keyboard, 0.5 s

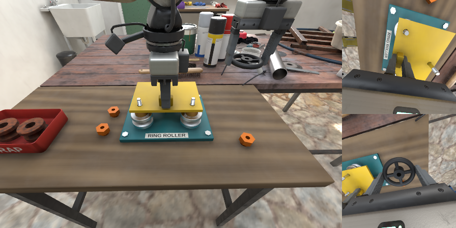R 197 146 362, 0 100 0, 100 0 1, 83. L -12 205 268, 0 100 0, -2 0 100, 16. Base. Head 0 43. Camera 1100, 0 68 73, 100 0 0

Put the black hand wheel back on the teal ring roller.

R> r2 x10 L> f5 k1 q1 z12
